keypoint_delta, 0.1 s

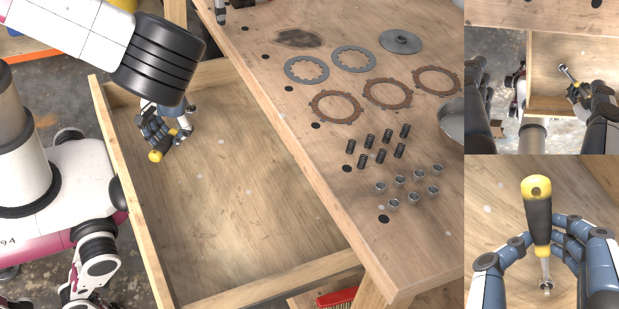R -118 785 781, 0 100 -1, -92 0 39, 19, tips 0 -19 144, 23 20 146, 0 18 147, -23 17 147. L -36 570 986, 0 100 0, 37 0 -93, 126, tips 0 76 145, 23 -74 147, 0 -74 147, -23 -74 147. Camera 844, 2 73 68, 100 -3 0

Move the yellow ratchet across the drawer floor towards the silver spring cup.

R500494500486501507514501495t500522490i500489497m500486495r500488495
